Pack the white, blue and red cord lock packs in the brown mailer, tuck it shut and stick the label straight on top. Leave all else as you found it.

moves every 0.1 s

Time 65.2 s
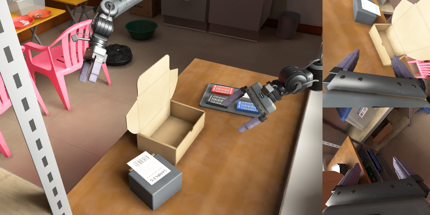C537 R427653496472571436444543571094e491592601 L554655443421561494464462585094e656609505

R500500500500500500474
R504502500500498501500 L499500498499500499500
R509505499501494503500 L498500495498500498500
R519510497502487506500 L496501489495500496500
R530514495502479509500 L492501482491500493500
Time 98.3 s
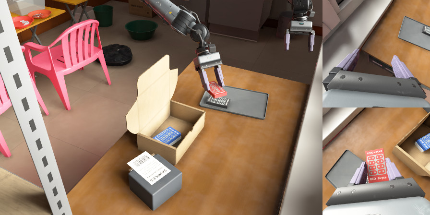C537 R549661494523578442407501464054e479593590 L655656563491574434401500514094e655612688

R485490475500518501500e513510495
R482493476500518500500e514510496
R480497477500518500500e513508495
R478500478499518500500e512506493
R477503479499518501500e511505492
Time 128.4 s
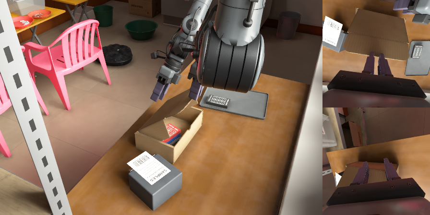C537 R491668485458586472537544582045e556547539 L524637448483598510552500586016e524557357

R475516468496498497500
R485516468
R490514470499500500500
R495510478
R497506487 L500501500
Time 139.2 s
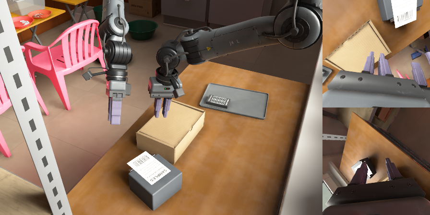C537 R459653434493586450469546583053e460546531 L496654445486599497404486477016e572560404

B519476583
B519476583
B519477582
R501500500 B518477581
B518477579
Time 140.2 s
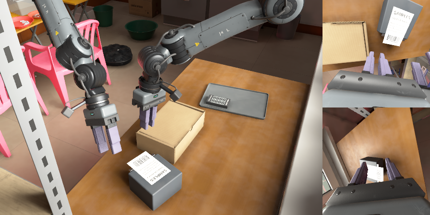C537 R461654403521586454429546554053e408546482 L486654432490599490431486429016e572560440

B512483556
B511485551
B510487546
B508489540
B507490534
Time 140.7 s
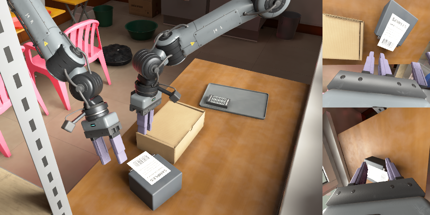C537 R466653393530586459420546539053e398546460 L485654426492599488447486417016e567560450

B506492527
B505494521
B503496514
B501497508
hold
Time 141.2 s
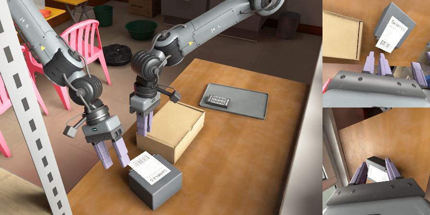C537 R467654390532586461418546534053e396546452 L484654424493599488452486414016e565560454

hold
hold
hold
hold
R501500505499501498500 L504501504498506500500
R503500511498502495500 L509501510495514499500
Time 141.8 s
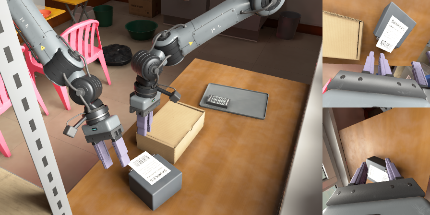C537 R467653390533586460419547534053e395546453 L485655425492599487449485416016e566560453

R505502520498504490500 L517502518491525498500
R506503526496506486500 L522503525487534499500
R508506530495507485500 L527504530485540498500
R508510530495507484500 L529504533485543498500e524493479
R507513528495508483500 L528503532485544498500
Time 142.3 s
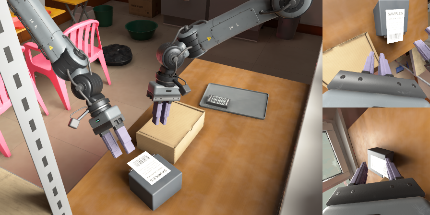C537 R471656404548572450437568538053e395550467 L497656439481594471409473470016e580557441

R507515528495508483500 L528503533484544498500
R507515528495507484500 L527504534484544498500
R506513525495506486500 L527504535484544498500
R503509517496505490500 L527504535484544498500
R502505510498503494500 L527504535484544498500
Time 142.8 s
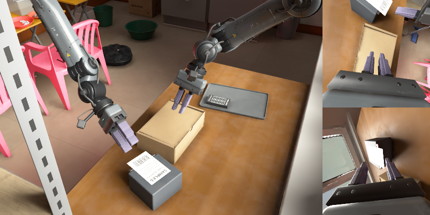C537 R475663418558553438462585537053e408556479 L513658457458585470419480556016e586554436

R501503505499502497500 L526503534484542498500e509496503
L524503531486538498500e514495509
R500501502500500499500 L518503524490527498500e511496507
L510501513494516499500
L504500506497508500500
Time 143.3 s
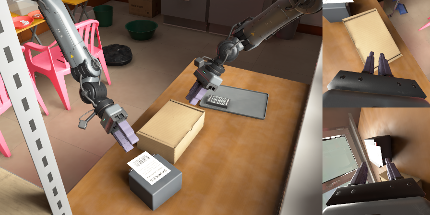C537 R475664419559550436466587537053e411557480 L524659471445581480465499594016e591553438

L503501503499504500500
R501500500
hold
hold
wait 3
R501500500
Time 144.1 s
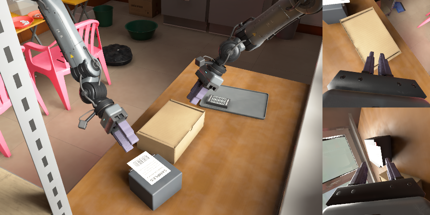C537 R475664419559550436466587537053e411557480 L525659472444581482469500595016e591552438

hold
hold
hold
R502502498
R505504495
R509507491
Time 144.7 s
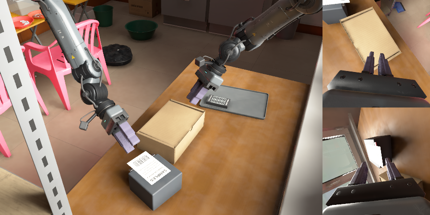C537 R476665418559550436466587537053e413558479 L525659472444581482469500595016e591552438

R511510488
R511510488
R510508489
R507506493
R504504495
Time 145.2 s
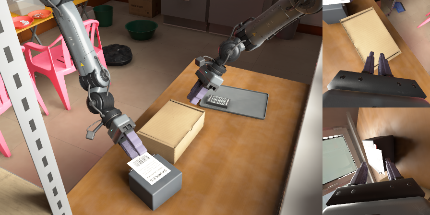C537 R482670413559550436466587536053e425560474 L525659472444581482469500595016e591552438

R501502498
hold
R500500500500500500460
R500500500500500500460
R500500500500500500460
hold
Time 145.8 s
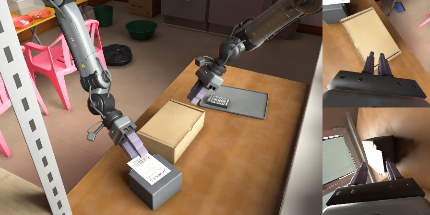C537 R482670412559550436466587537053e426560473 L525659472444581482469500595016e591552438

hold
R500500500500500500460
R502499499500500500471
hold
hold
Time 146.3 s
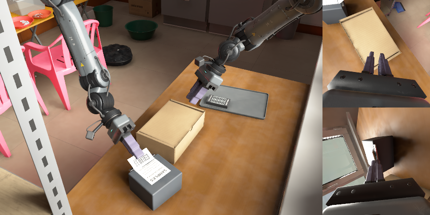C537 R481670413559550436466587536000e425560474 L524659472444581482469500595016e591552438

hold
hold
hold
R503498497
R503492497
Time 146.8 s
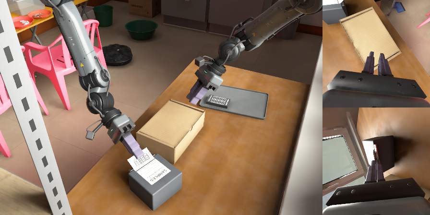C537 R481669413559550436466587537000e424560474 L524659472444581482469500595016e591553438

R503481497
R503472497
R501469503
R502470507
R507476515500498500500
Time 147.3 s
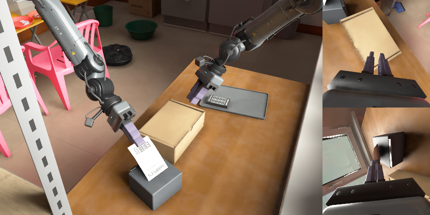C537 R482655413559550437466586537000e406556478 L524659472444581482469500595016e591552437

R511483524500496500500
R515491535500494499500
R519497544499493499500e499499510
R521500547499493500500
R522500546500493500500
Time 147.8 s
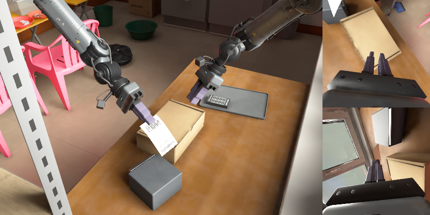C537 R491651433565550443462586533000e403554484 L525659472444581482469500595016e591552437

R521500546500493500500
R520500546500492500500
R519500545500493500500
R517500540500494500500
R513500529500495499500
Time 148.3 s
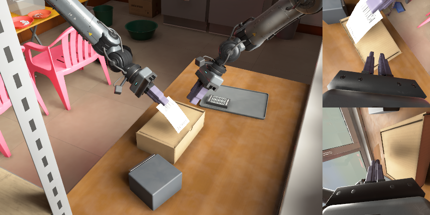C537 R503651457572550452458586527000e406555491 L525659472444581482469500595016e591552437

R507500515500497499500
R503500507
R502500504
R501500502
hold
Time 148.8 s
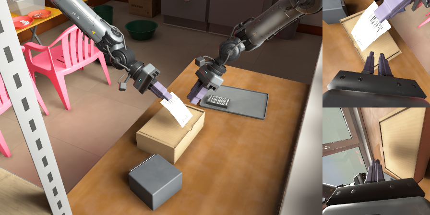C537 R505650462574550454458587526000e408555493 L525659472444581482469500595016e591552438

hold
R499504501
R498508502
R496513503
R494517504500501501500 L499500500
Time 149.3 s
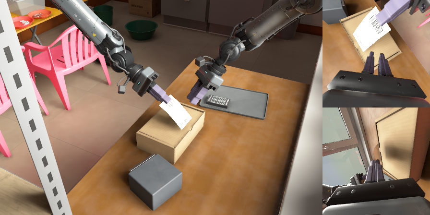C537 R503655463574550454458587526000e410556493 L525659472444581482469500595016e591552438

R493518505 L497501497
R493518505 L495502493
R493519504 L491505487
R494519504 L488507481
R496516503 L485510475
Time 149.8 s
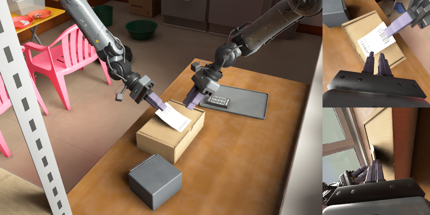C537 R500665466573550454458587527000e419558494 L520662466444581482469500595016e589553435

R497512500 L483512471
R498506500 L483513471
R499502501 L486514477
L492514487
L497512496
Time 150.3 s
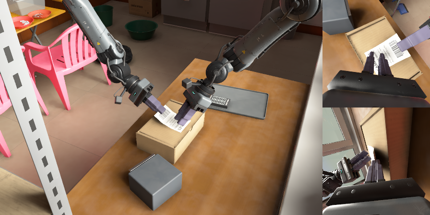C537 R500667466573550454457586527000e423559494 L513669454444581482469500595016e583555430

L500509500
L500505500
L500504500
hold
hold
R500500500500500500516
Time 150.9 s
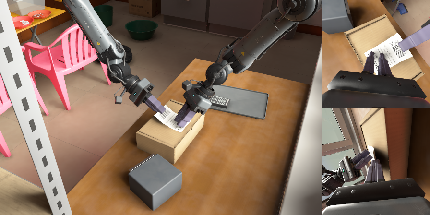C537 R500667466573550454457586527000e423559494 L513671454444581482469499595016e582555431

hold
hold
hold
hold
hold
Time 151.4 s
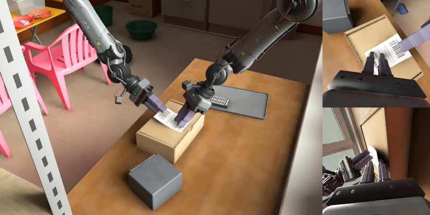C537 R500667466573550454457586527016e423559494 L513671454444580482469499595016e582555431

R498499501
R495497503
R489493507
R482488510
R478481513500500500534 L499501500
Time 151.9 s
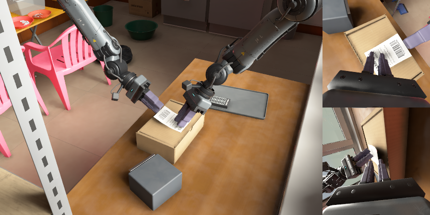C537 R495664469573551454457586527016e416557496 L513671454443580482469499595016e582555431

R475474515 L497495502
R475470515 L491492505
R477468514 L484493510
R481472511 L482498511
R487481508e481488500 L486504509
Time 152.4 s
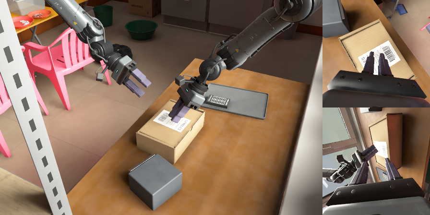C537 R483649477573551454457586527050e394547500 L507668458444581482469500595016e580556433

R494490503 L494507505
L498506502
R500500501 L499504500
hold
hold
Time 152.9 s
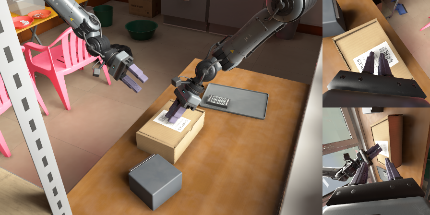C537 R481646477573550454457586527050e392545500 L505670459444581482468500595016e577557435

R500500500
hold
L498499501
L496494502
L490492506
L483495510
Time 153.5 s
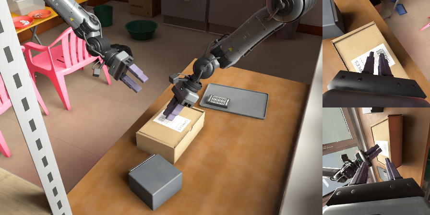C537 R481646477573550454457586527050e392545500 L502668461444581482469500595016e577557435

L481499511
L487505508
L494507504
L497506502
hold
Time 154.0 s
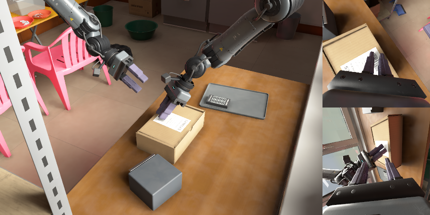C537 R481646477573550454457586527050e392545500 L497670464444581481469500595016e571559439

L500502500
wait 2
L500498500
L501493500500500499534
L503483501
L507474501e517495485
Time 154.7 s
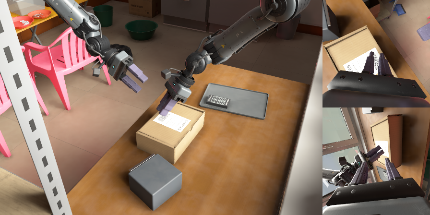C537 R481646478573550454457586527050e392546500 L498665464445581482469500595019e574558437

L511467503e521493484
L515463505
L516464506
L515468506
L511477504
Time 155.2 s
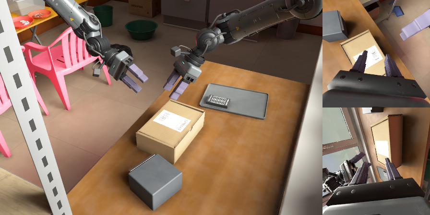C537 R481646477573550454457586527050e392546500 L505646467445581482469500595050e586553430

L507486502
hold
hold
L500500500
hold
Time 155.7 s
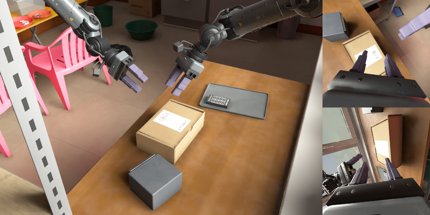C537 R481646477573550454457586527050e392546500 L507644467445581482469500595050e589552430

hold
hold
hold
hold
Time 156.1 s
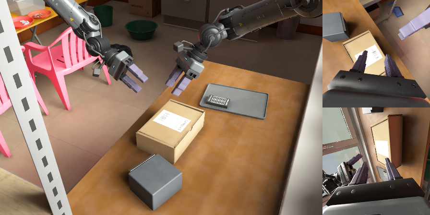C537 R481646477573550454457586527050e392546500 L507644467445581482469500595050e589552430

hold
hold
hold
hold
hold
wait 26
done
